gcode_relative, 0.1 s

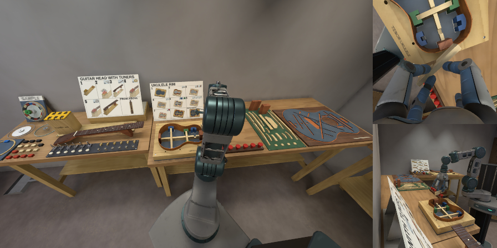R 334 -331 143, 0 -7 -100, -12 -99 7, 101, tips 0 -26 158, 37 0 158, 0 93 158, -9 0 158. Base. Head -37 43. Camera 6 113 693, 58 -44 -68, -61 -80 0

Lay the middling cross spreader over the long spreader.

G91 G1 X16.2 Y10.7 Z1.7 A-3.4 B0.4 C-5.5 S86.1
